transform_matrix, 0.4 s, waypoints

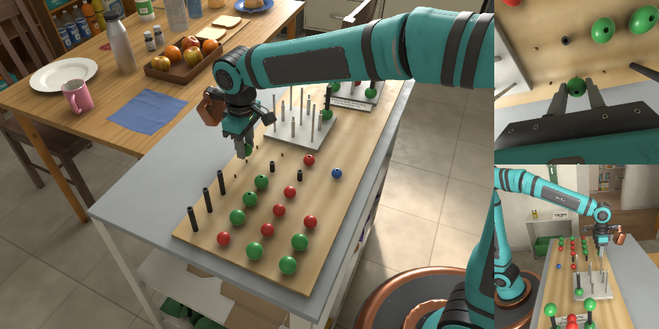R 670 -100 58, 0 0 -100, 0 100 0, 34. Camera 288 502 689, 39 -61 -69, -88 -47 -7
matrix: -1.000 0.001 -0.003 0.670 0.001 1.000 0.002 -0.100 0.003 0.002 -1.000 0.058; gripper: 0.034

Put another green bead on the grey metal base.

matrix: -1.000 0.001 -0.004 0.667 0.001 1.000 0.002 -0.137 0.004 0.002 -1.000 0.155; gripper: 0.024
